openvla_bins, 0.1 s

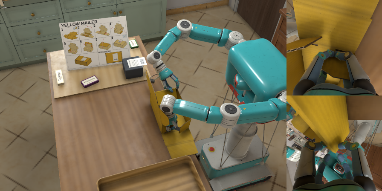R 184 -43 1737, 57 82 9, 68 -53 51, 37, tips 0 -29 123, 22 0 121, 0 22 121, -23 0 122. L 145 174 1614, 12 63 77, -32 76 -57, 0, tips 0 6 122, 7 0 123, 0 -8 122, -8 0 122. Base. Camera 1329, -2 -68 -73

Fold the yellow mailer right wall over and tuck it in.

129 128 129 122 128 129 84 128 128 128 129 128 129 128 128 128 128 128 128 128 128 128 128 128 128 0 128 128 128 128 128 128 128 128 128 128 128 128 128 128 128
